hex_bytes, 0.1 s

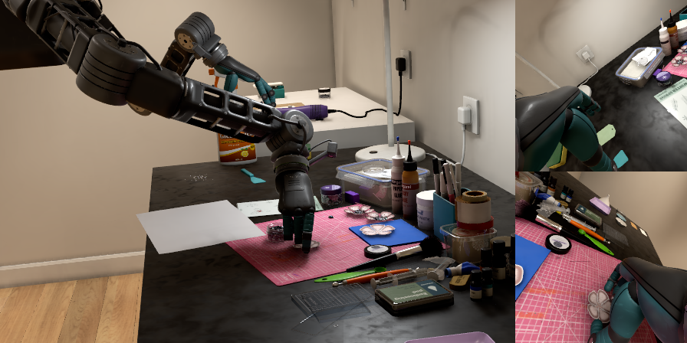R 52 460 1306, -1 100 -2, -1 -2 -100, 33, tips 15 14 109, 15 80 110, 6 44 75, -10 40 66. L -47 278 1788, 0 100 0, -99 0 -11, 96, tips 15 12 123, 21 -106 124, 4 -106 125, -13 -107 122. Camera 462, -2 23 97, 100 8 0

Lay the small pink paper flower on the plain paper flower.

800800800800800800BA98008008008008008008008008008008007F3800800800800800800000800800800800800800800800800800800800
